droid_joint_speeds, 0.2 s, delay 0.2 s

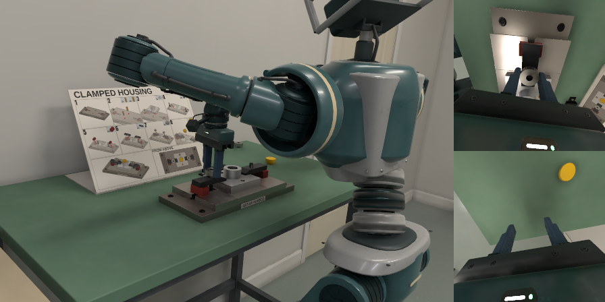R joints 106 83 -100 119 -86 93 -53, 359 -372 130, 0 0 -100, 100 0 0, 60. L joints 108 40 -111 127 -84 75 165, 342 131 90, 0 1 -100, 99 -15 0, 35. Torso joints 380. Base. Camera -401 874 431, 66 -71 -26, -72 -69 7

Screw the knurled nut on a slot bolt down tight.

[0.01, 0.00, 0.01, 0.00, 0.01, 0.02, 0.00, 0.46, -0.01, 0.02, 0.04, 0.01, 0.01, 0.02, -2.09, 0.80, -0.008, 0.000, 0.000, 0.00]
